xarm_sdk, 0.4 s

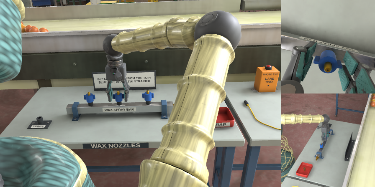R 789 42 99, 0 0 -100, -14 99 0, 58. Camera -160 -287 623, 86 21 -46, 21 -98 -5
arm.set_servo_cartesian([789.3, 41.8, 98.9, 179.9, -0.1, -172.1])
arm.set_gripper_position(437)

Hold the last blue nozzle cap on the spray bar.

arm.set_servo_cartesian([787.0, 56.5, 137.3, 179.9, -0.1, -171.6])
